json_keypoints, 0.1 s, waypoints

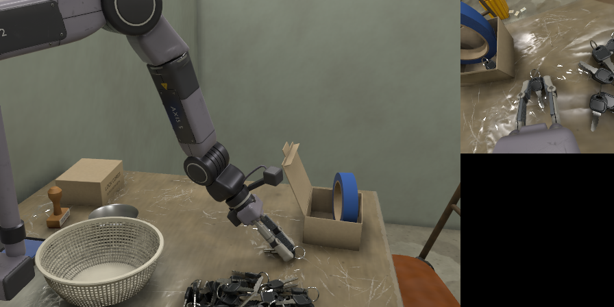R 344 -467 17, 1 -68 -73, -100 -1 0, 23. Camera -337 -509 437, 92 19 -35, 20 -98 0
{"arm": {"points": [342.5, -384.8, 105.1, 365.3, -466.4, 17.4, 322.1, -466.9, 17.2]}}

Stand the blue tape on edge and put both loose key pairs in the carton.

{"arm": {"points": [331.0, -405.0, 163.0, 354.5, -479.0, 70.9, 334.7, -481.1, 69.8]}}
